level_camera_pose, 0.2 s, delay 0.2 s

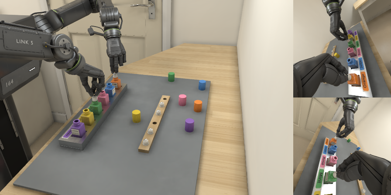R -183 389 707, 0 100 0, 72 0 70, 0, tips 13 33 105, 20 43 106, 5 45 106, -8 34 56, -18 33 50. L -135 388 878, 0 100 0, -25 0 97, 1, tips 12 -30 105, 20 -43 106, 5 -44 106, -8 -33 55, -18 -33 50. Base. Camera 499, -1 51 86, 100 3 0
R454597427500600500572500570000t500500500i500500500m500500500r500500500l500500500 L466597469500600500475500597001t500500500i500500500m500500500r500500500l500500500 B500500500

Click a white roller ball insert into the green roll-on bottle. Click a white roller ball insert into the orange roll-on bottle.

R454599427t501507498i499497499m500495498r500500499l501500499 L466599470500600500475500597000t501493499i499503499m500504498
